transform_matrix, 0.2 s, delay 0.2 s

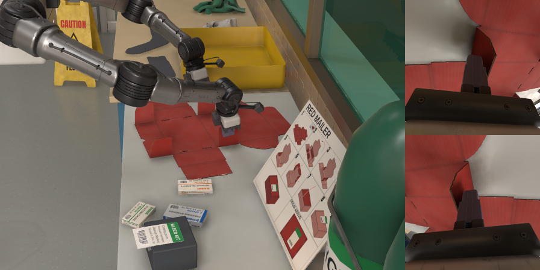R 642 -193 866, 9 31 -95, 22 -93 -28, 0. L 581 70 865, 21 -24 -95, 22 -93 28, 0. Camera 413 -1868 1827, 8 86 -50, 100 -8 1
right matrix: 0.972 0.219 0.087 0.642 0.183 -0.934 0.307 -0.193 0.148 -0.283 -0.948 0.866; gripper: 0.000
left matrix: 0.952 0.219 0.212 0.581 0.267 -0.934 -0.237 0.070 0.146 0.282 -0.948 0.865; gripper: 0.000

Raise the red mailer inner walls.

right matrix: 0.961 0.277 0.015 0.635 0.276 -0.959 0.060 -0.267 0.031 -0.054 -0.998 0.855
left matrix: 0.983 0.177 0.041 0.540 0.178 -0.983 -0.043 0.135 0.032 0.049 -0.998 0.854
